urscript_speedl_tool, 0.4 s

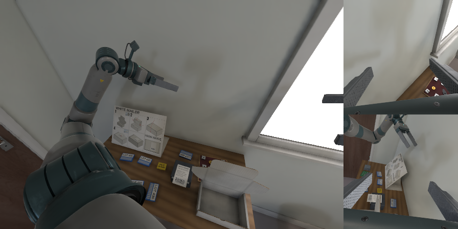R 385 181 220, -79 33 52, 49 -19 85, 128. L -20 243 544, 76 50 41, 51 -6 -86, 128. Base. Camera 781, 0 62 78, 100 0 0

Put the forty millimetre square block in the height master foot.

speedl(in_tool([0.000, 0.000, 0.000, 0.00, 0.00, 0.00]), a=5) # right
rq_move(0) # right
speedl(in_tool([-0.122, 0.105, 0.166, -0.23, -0.25, 0.20]), a=5) # left
rq_move(0) # left
set_base([0.000, 0.000, 0.000])
